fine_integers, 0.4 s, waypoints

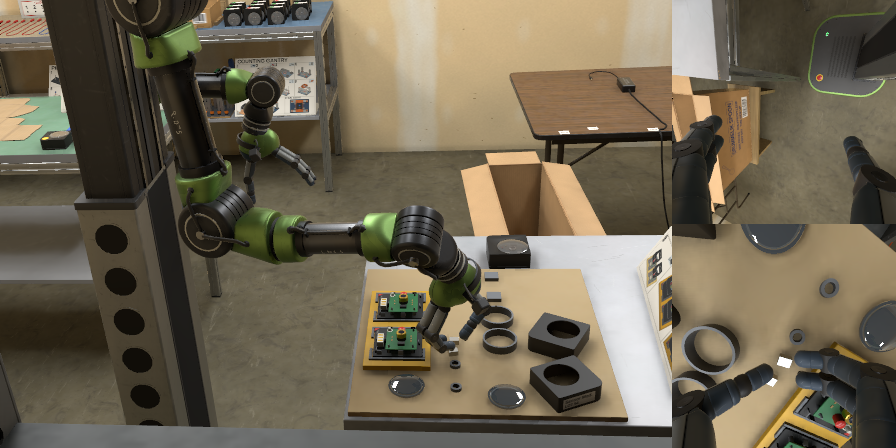R 514 -273 966, 0 0 -100, -81 -59 0, 20, tips 0 -19 129, 12 18 130, -12 18 131. L 136 220 1031, 34 0 -94, -94 0 -34, 126, tips 0 75 145, 12 -74 147, -12 -74 147. Base. Camera 489 -1396 1762, -13 88 -45, 99 11 -6
51354,-27326,96600,-28021,14195,-13,1996,0,-1890,12928,1152,1828,13043,-1151,1805,13065,13643,22016,103055,-20339,20381,-3565,12610,0,7518,14543,1151,-7406,14654,-1152,-7406,14654,0,0,0

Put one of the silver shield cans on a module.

51345,-27335,94544,-27995,14273,-96,2036,0,-1896,12922,1152,1837,13035,-1151,1768,12992,13636,22010,103056,-20336,20376,-3583,12610,0,7519,14542,1151,-7410,14652,-1151,-7410,14652,6,6,1
